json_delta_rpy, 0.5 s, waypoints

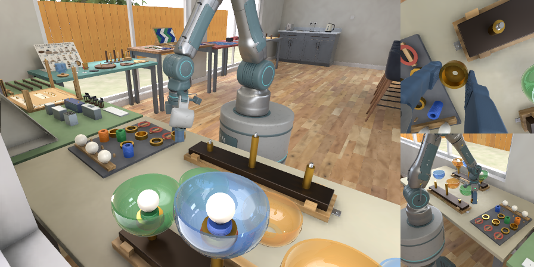R 444 106 94, 1 0 -100, 24 97 0, 52. Base. Camera 737 805 484, -43 -79 -44, -88 47 1

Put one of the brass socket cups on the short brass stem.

{"arm": {"position": {"x": -81.5, "y": 68.2, "z": 26.9}, "rotation": {"roll": 0.3, "pitch": 0.4, "yaw": 0.0}, "grip": 0.49}}
